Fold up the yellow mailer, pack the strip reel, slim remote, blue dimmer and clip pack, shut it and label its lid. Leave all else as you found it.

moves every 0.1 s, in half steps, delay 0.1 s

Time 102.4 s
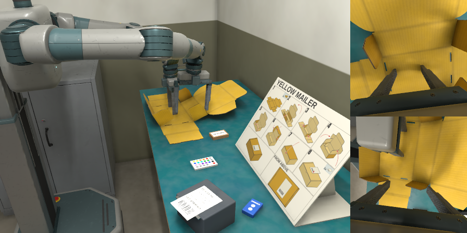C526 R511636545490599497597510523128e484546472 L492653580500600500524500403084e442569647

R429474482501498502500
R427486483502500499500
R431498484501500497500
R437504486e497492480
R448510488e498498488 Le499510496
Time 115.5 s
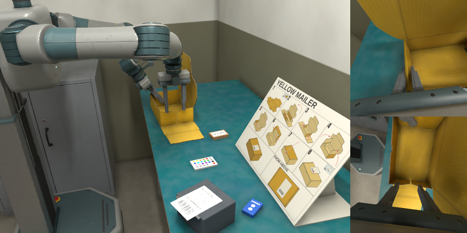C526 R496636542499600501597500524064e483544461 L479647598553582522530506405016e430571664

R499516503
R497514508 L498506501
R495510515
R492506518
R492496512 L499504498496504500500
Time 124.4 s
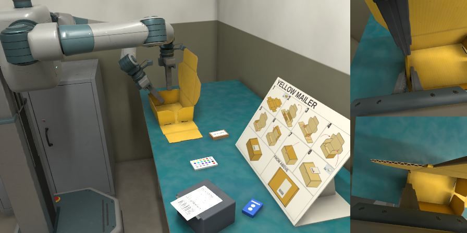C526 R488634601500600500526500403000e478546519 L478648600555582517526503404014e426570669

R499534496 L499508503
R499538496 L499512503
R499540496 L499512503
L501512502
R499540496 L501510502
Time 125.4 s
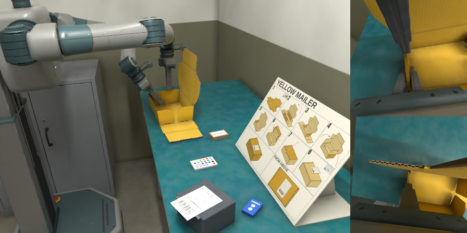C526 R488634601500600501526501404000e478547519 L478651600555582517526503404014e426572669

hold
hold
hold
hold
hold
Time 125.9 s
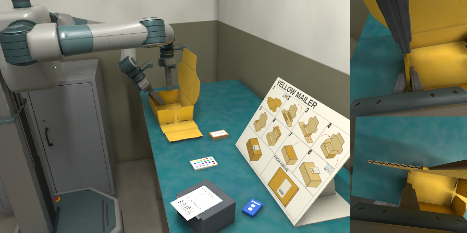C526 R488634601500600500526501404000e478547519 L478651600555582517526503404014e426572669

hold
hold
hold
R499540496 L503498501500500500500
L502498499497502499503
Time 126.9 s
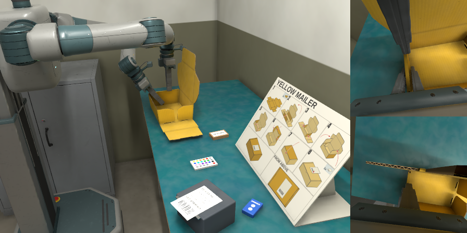C526 R488634602500600501526501404000e478547520 L478650600555582516525501403017e425572669

hold
hold
hold
hold
L504500500
hold
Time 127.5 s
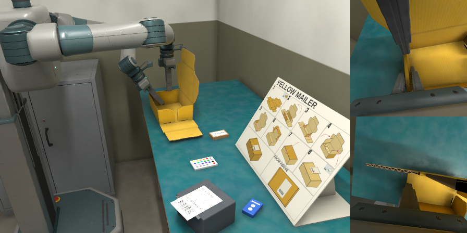C526 R488634602500600501526501404000e478547519 L478650600555582515525501403017e425572669

hold
L503500501
hold
hold
R500536494 L500498500498500501513
R500530494 L500496500
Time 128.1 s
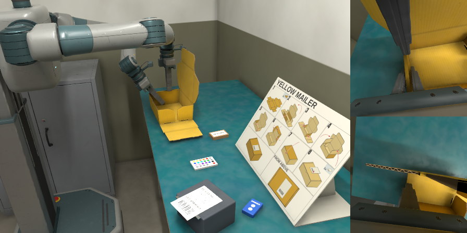C526 R488634602500600501526501404000e478547519 L479650600555582515525501403018e425572670

R500516494e498502505 L501490502e500488504
R499500492 L501486502e503486501
R500472478 Le503486501
R502446461
R505440429
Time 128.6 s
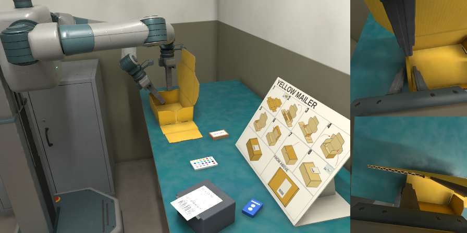C526 R489632599500600500526500403000e479544517 L479649601555582515525500403030e425570670

R506456403
R507478386
R508490388e521488398
R505494419e512492427 L499500498
R502496454e505494464
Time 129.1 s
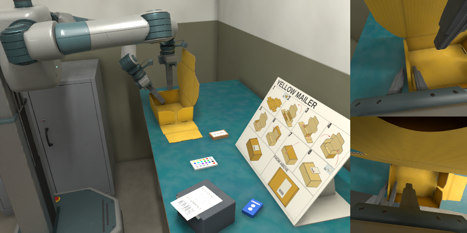C526 R490626579500600500526500403000e483538496 L479648601555582515525500403030e425570670

hold
hold
hold
hold
hold
R497500499
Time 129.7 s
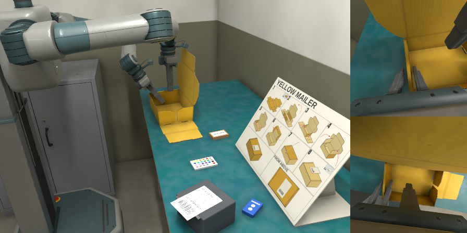C526 R490626577500600500526500403000e484537495 L479648601555582515525500403030e425570670

L497498497
L496498495
hold
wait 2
R507500457 L497498499500502500479
R516502413
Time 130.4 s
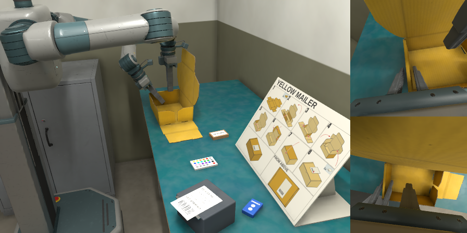C526 R490626577500600500526500403000e484538494 L479648600555582515525500403028e425570670

R524502375e505494386 L497498497
R526502363
R526502363500502500500
R525502366 L499498498499500498500
R526502368
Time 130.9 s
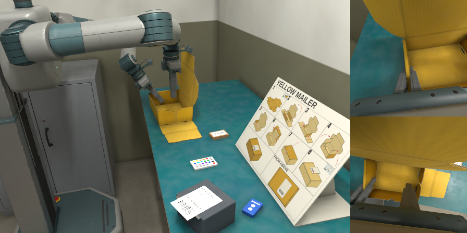C526 R495626553500600500526500403000e483537469 L478648600555582514525500403010e425570670

R526504368e478504382
R526508368e473504386 L498498501
R526514368e470504394
R527524370
R528534373
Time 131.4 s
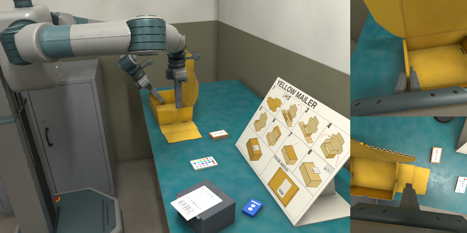C526 R501628525500600500525500403000e478538444 L479648600556582514525500403010e425570671

R527548380
R525564392
R518588418500502500500e482544460
R511602451
R504580477
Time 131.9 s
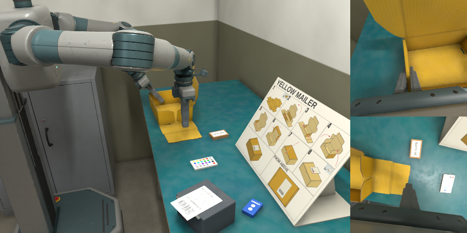C526 R506641503500600500525501403000e472545431 L478648600556582514525500403010e424570671

R500544494 L498500501
R499512498499500498500
R496500501
hold
hold
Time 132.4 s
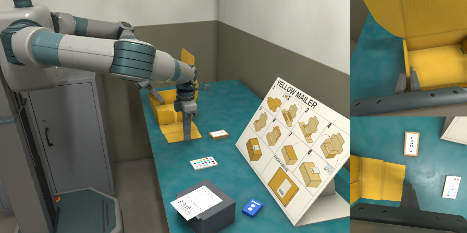C526 R507649502500600500525500403000e472548431 L479648600556582514525500403010e424570670

hold
hold
R499496503 L497498503
hold
hold
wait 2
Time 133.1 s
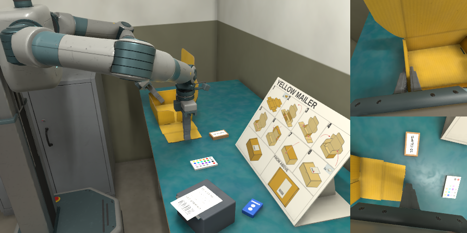C526 R507649502500600500525500403000e472548431 L478648600556582514525500403010e424570671

R498516501
R497530503
R497534508
R494520513
R494508517
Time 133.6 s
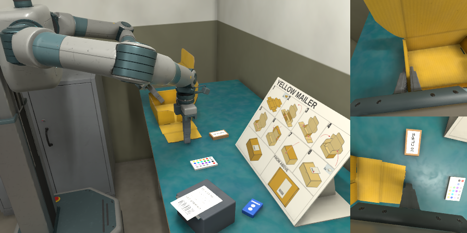C526 R507654503500600500525500403000e473551433 L478648600556582514525500403010e424570671

R493500520
R494494517
R495486510
R497478508
R495468508
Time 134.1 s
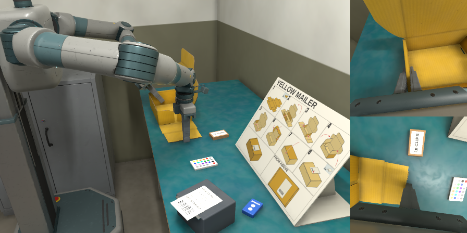C526 R506652505500600500525500403000e473551434 L478648601556582514525500403010e424570671

R494460513
R494454517e505474507
R492452523507500502500
R492456529514500503500
R488468535529498508500
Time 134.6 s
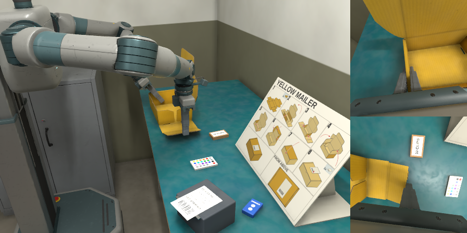C526 R505644508500600501524501403000e473546434 L478648601556582514525500403010e424570671

R487482539543498511500
R484498543553500514500
R483510545560500516500
R484518547557500514500
R491510538552500512500
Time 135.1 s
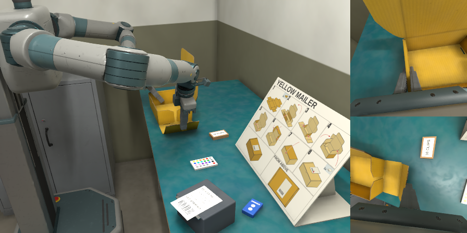C526 R503644515490594534523535409000e467554423 L478648601556582514525500403010e424570671

R490488536535500508500e485528482
R490466536
R487446550
R481440563502500499530
R480450566
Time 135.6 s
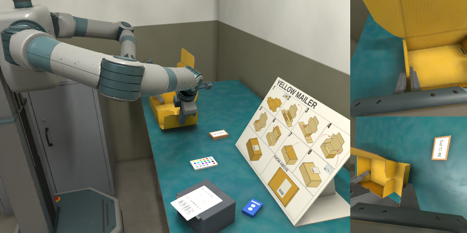C526 R501638524487587548522550416011e466555422 L478648601556582514525500403010e424570671

R481468561500500500540
R483488551498500501524
R485502549497500499500
R483508556e527498547
R481510563499500498493
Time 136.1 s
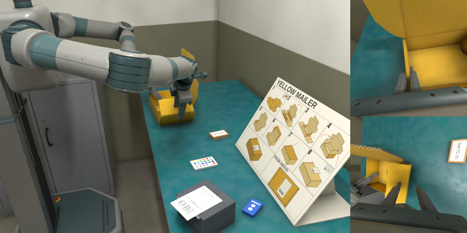C526 R498634535488587548522549416053e470554429 L478648601556582514525500403010e424570671

R480508566495500498500
R481506563489500498491
R485504549474500495500
R488506535464500490496
R489514517463502478500
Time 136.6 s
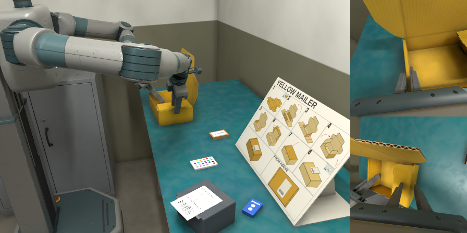C526 R495635547490592538523539411034e477550443 L478648601556582514525500403010e424570671

R488522502468502467493e524458568
R486530491472504455500
R482536486472504449493
R483538483472508444500
R483540485475510445495
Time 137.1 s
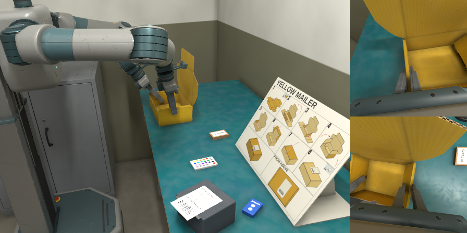C526 R493641546520597517527511404021e481544456 L478648600556582514525500403010e424570671

R490538485482512447500
R492544484486510452496
R497538486493508455500e506556555
R501526487496506461500
R501516491498504473500
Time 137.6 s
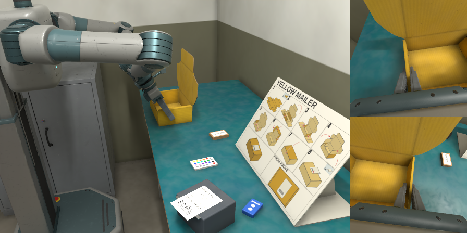C526 R492647544552585507522495403016e484552469 L478648600556582514524500403010e424570671

hold
R500506494
hold
hold
hold
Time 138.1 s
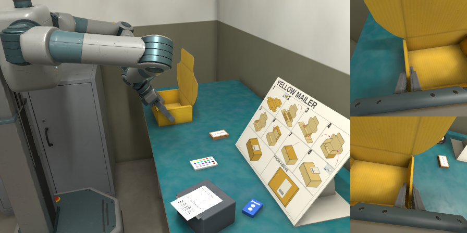C526 R492648544558582507521494402016e484554470 L478648600556582514524500403010e424570671

hold
hold
hold
hold
hold
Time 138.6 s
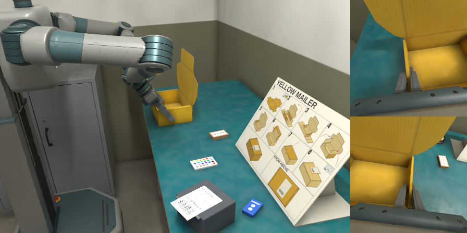C526 R492648544558581507521493402015e484554470 L478648600556582514524500403010e424570671

R499502498505496502500
R498502501512492504500 L498494501500500500530
R498502501 L498464501
R499500498507496502494 L498430501
L501396497e509436507
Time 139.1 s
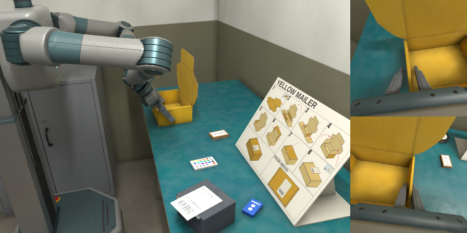C526 R492648544556582514524499403011e483555465 L478644601556582514524500403040e424568672

L503386492501500502500e517424500
L520398469498500511500e536418477
L539424440494500524500
L557456416492498540500
L567480401487498550460
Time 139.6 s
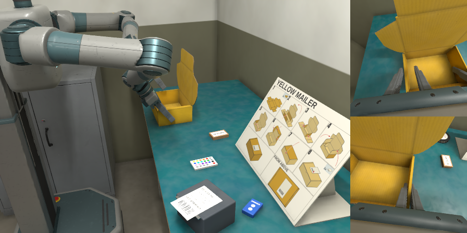C526 R492648544556582514525500403009e483555465 L484626593547588512525500403040e432553666

L565492391485500555500
L557498388484500558500
L546500381483500556500
L539500378485500551500e567512358
L535500375488500535500e556512362
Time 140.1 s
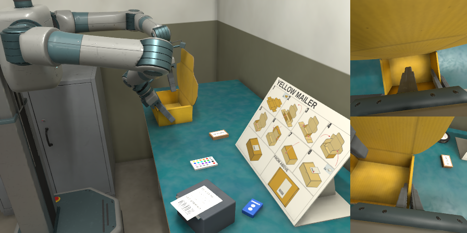C526 R492648544556582514525500403009e483555465 L496626570508600503525501403000e447552641

L532504378494500517500e546510369
L528520390e531520387
L522538408e521530404
L514542443e512530436
L506536472e504526466
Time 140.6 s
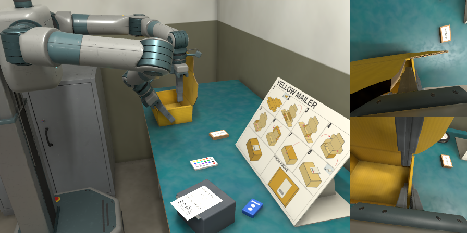C526 R492648544556582514525500403009e483555465 L502630548499600500525501403000e454556618

L502526493e500516489
L498520501
R497498499497502499500
R499498498495504498504 L498508501
R499496496
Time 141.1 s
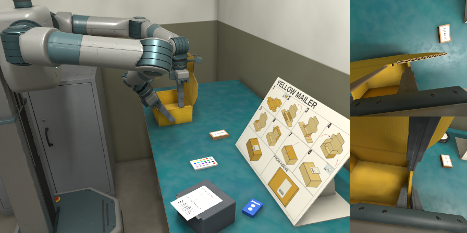C526 R492648544556582513524499403009e483555465 L502634547500600500525500403000e454557617

R499496496 L498510501
R499498496 L498516501
R500498494 L498522501
R500502494 L498526501
R500506496 L498532501
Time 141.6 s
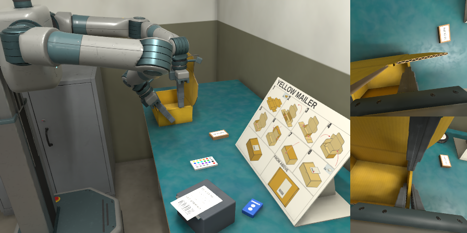C526 R492648543557582512523498403013e483555465 L502634547500600500525500403000e454558617

R501510497 L498532501
R501512497e501500508 L499534503
R501512497e501500508 L497534503
R501512497e501500508 L497536503
Re501502502 L497536503
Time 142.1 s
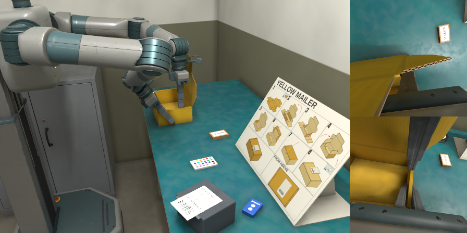C526 R492650543557581512523498403014e483556466 L502635547501600499525499403000e454558616

hold
R502504499501500502500 L497538503
R501502502501498502500
hold
R501498502503498501500 L497538503
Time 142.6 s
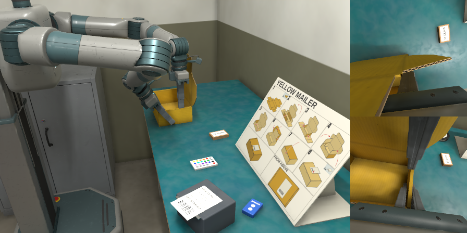C526 R492650543556582513524499403013e483556466 L502635547501600499525499403000e454558616

hold
hold
hold
hold
hold
hold
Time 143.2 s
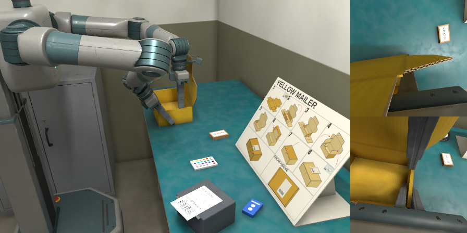C526 R492650543556582514524500403013e483556465 L502635547500600499525499403000e454558616

R503502501
hold
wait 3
R502498499498500501517 L497534503
R502496499 L497528503
R502490499 L497516503
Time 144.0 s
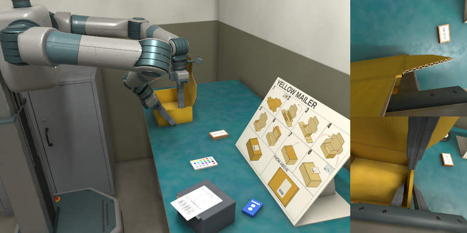C526 R492650543556582513524499403030e483556465 L502635547500600499525499403000e454558616

R500486500500500500500 L496498506
R500486500 L490470519
L482444537
L470440565
L457456589e475476597
